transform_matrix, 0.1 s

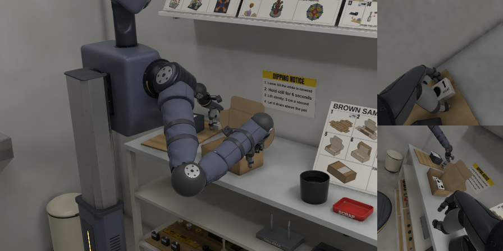R 291 -320 162, 9 11 -99, 57 81 14, 12, tips 16 28 125, 15 66 125, 7 44 74, -10 40 66, -21 39 60. L 682 280 25, 0 0 -100, -99 -16 0, 60, tips 15 -9 125, 24 -84 125, 6 -84 125, -10 -40 66, -21 -39 60. Base. Camera -806 -1396 878, 58 73 -36, 77 -63 -4
right matrix: -0.818 0.568 0.088 0.291 0.575 0.811 0.108 -0.320 -0.010 0.139 -0.990 0.162; gripper: 0.012; thumb: 0.016 0.028 0.125; index: 0.015 0.066 0.125; middle: 0.007 0.044 0.074; ring: -0.010 0.040 0.066; little: -0.021 0.039 0.060
left matrix: 0.164 -0.986 0.001 0.682 -0.986 -0.164 0.001 0.280 -0.001 -0.001 -1.000 0.025; gripper: 0.060; thumb: 0.015 -0.009 0.125; index: 0.024 -0.084 0.125; middle: 0.006 -0.084 0.125; ring: -0.010 -0.040 0.066; little: -0.021 -0.039 0.060
base: 0.000 0.000 0.000

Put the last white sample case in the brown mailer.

right gripper: 0.013; thumb: 0.015 0.028 0.125
left matrix: 0.164 -0.986 0.000 0.682 -0.986 -0.164 0.000 0.279 0.000 -0.001 -1.000 0.025; gripper: 0.053; thumb: 0.015 -0.014 0.125; index: 0.024 -0.079 0.125; middle: 0.006 -0.079 0.125; little: -0.021 -0.039 0.059
